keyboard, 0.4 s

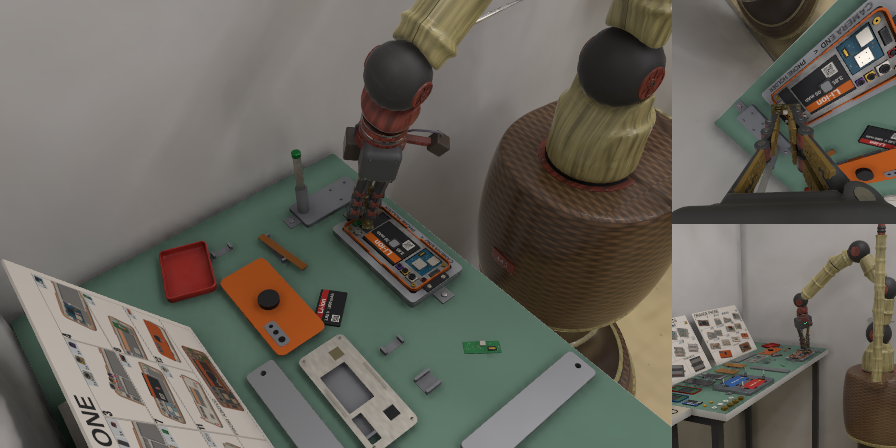R 15 667 682, -15 97 21, -2 21 -98, 13. Base. Camera 1567, -3 72 69, 100 4 0

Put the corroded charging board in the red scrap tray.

> a1 f9 s1
